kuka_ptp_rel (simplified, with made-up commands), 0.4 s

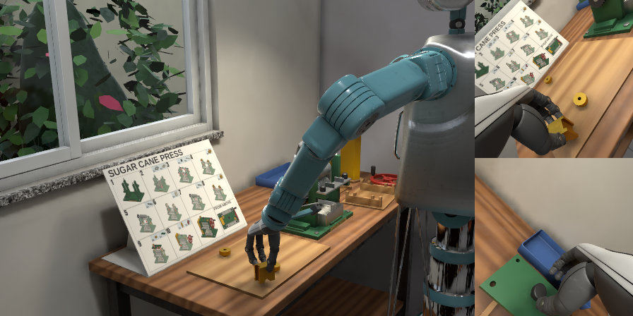R joints 84 32 -124 60 63 -23 58, 623 -295 82, 0 0 -100, 100 1 0, 44, tips 15 17 125, 21 77 126, 4 76 125. L joints 78 88 -127 106 25 -11 55, 323 449 61, -5 2 -100, -97 24 6, 21, tips 11 -29 124, 26 -62 125, 5 -66 126. Torso joints 405. Base. Camera -343 1433 647, 58 -77 -26, -80 -60 -2

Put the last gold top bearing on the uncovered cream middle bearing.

R: PTP_REL {A1 -0.04, A2 -0.10, A3 -0.02, A4 -0.17, A5 0.23, A6 0.03, A7 -0.20}
R: GRIP(44.6)
L: PTP_REL {A1 3.46, A2 5.74, A3 9.87, A4 7.97, A5 41.40, A6 -10.24, A7 -47.93}
L: GRIP(7.1)
L: SET_thumb({thumb_x -0.2, thumb_y 22.8, thumb_z 11.1})
L: SET_index({index_x 0.2, index_y -15.0, index_z 6.2})
L: SET_middle({middle_x -0.6, middle_y -9.3, middle_z 4.2})
